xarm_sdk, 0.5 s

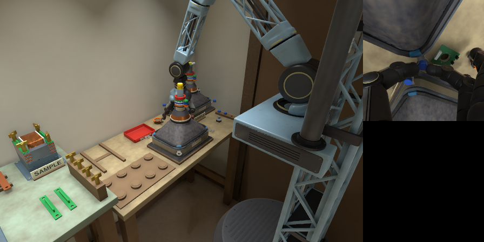R 617 63 61, 4 -8 -100, 86 51 -1, 11, tips 0 -20 159, 30 95 176, 0 14 160, -30 94 176. Camera -208 834 646, 64 -60 -48, -69 -73 -1
arm.set_servo_cartesian([617.1, 62.7, 61.5, -179.6, 4.8, 120.6])
arm.set_gripper_position(59)
arm.move_thumb(0.0, -19.6, 158.7)
arm.move_index(30.3, 95.2, 175.7)
arm.move_middle(0.0, 14.3, 160.4)
arm.move_ring(-30.3, 94.5, 175.9)

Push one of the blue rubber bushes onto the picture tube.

arm.set_servo_cartesian([617.4, 62.8, 40.1, -179.7, 4.9, 120.6])
arm.set_gripper_position(0)
arm.move_thumb(0.0, -4.3, 148.6)
arm.move_index(30.3, 94.7, 176.6)
arm.move_middle(0.0, -8.1, 146.1)
arm.move_ring(-30.3, 94.3, 175.9)
